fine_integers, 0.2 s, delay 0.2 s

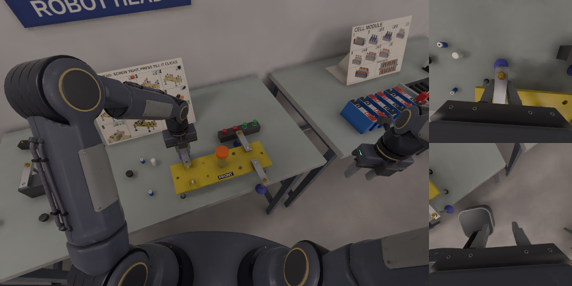R 325 -421 1068, 0 0 -100, -10 -100 0, 50. L 467 132 962, 0 0 -100, 34 -94 0, 25. Base. Head 1 54. Camera 46 1 1594, 59 2 -81, 3 -100 0
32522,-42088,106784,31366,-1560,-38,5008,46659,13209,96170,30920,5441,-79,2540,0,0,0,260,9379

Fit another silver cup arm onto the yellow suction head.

32529,-42096,106779,31361,-1560,-37,5008,46696,13195,95096,30917,5434,-70,0,0,0,0,260,9379
